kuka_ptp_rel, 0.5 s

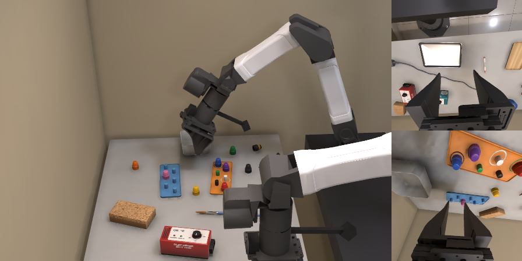R joints -8 19 108 20 83 -12, 490 -346 77, 54 5 -84, -10 99 0, 34. L joints 0 4 98 78 90 1, 306 302 190, 1 0 -100, -2 100 0, 75. Camera 469 1142 1044, 2 -85 -52, -100 0 -4

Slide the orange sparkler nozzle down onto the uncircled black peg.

R: PTP_REL {A1 1.00, A2 20.79, A3 -30.56, A4 5.11, A5 4.46, A6 7.74}
R: GRIP(42.4)
